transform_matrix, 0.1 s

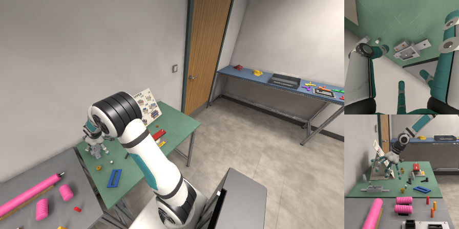R 715 29 122, 53 2 -85, 22 96 16, 97, tips 0 -57 147, 113 -37 129, 33 46 147, -33 46 147, -113 -37 129. Base. Camera -6 118 771, 47 -63 -63, -80 -60 0
matrix: -0.817 0.220 0.533 0.715 0.269 0.963 0.016 0.029 -0.509 0.157 -0.846 0.122; gripper: 0.097; thumb: 0.000 -0.057 0.147; index: 0.113 -0.037 0.129; middle: 0.033 0.046 0.147; ring: -0.033 0.046 0.147; little: -0.113 -0.037 0.129
base: 0.000 0.000 0.000

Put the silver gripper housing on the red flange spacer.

matrix: -0.830 0.145 0.539 0.729 0.194 0.980 0.036 0.048 -0.523 0.135 -0.841 0.096; middle: 0.034 0.046 0.147; ring: -0.034 0.046 0.147
